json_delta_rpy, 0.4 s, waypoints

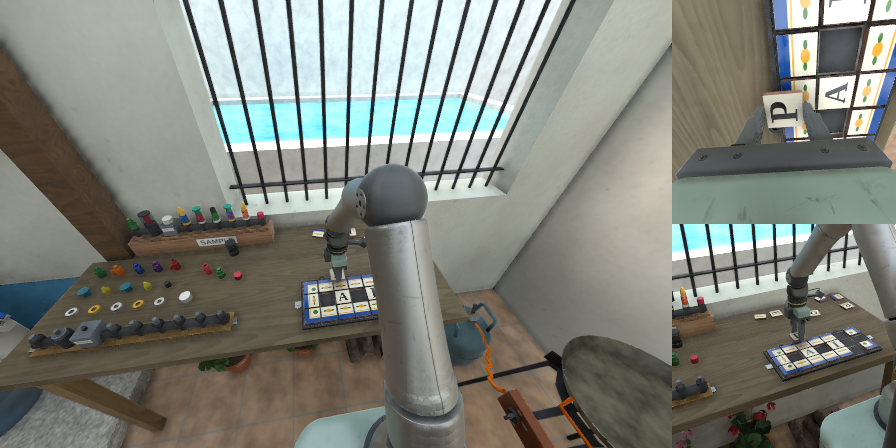R 538 57 55, 0 0 -100, -100 -1 0, 49. Camera 18 138 703, 77 -11 -63, -14 -99 0

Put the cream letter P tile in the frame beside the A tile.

{"arm": {"position": {"x": -72.7, "y": 42.9, "z": -10.4}, "rotation": {"roll": 0.0, "pitch": 0.0, "yaw": -0.5}, "grip": 0.35}}
